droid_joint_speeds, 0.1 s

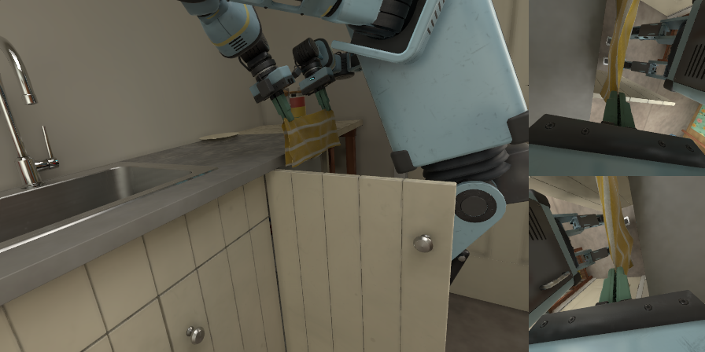R joints 99 36 -79 127 107 -91 6, 284 -93 1012, -35 12 -93, 93 -5 -35, 2. L joints 131 45 -115 129 119 -71 -19, 296 160 1010, -34 -13 -93, -94 5 34, 2. Torso joints 466. Base. Camera -72 833 1064, 55 -79 -26, -83 -54 -12

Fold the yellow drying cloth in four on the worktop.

[-0.06, 0.01, -0.14, -0.24, -0.05, 0.06, -0.27, 1.00, -0.19, -0.10, -0.05, -0.28, -0.02, -0.01, -0.18, 1.00, 0.002, 0.000, 0.000, 0.00]
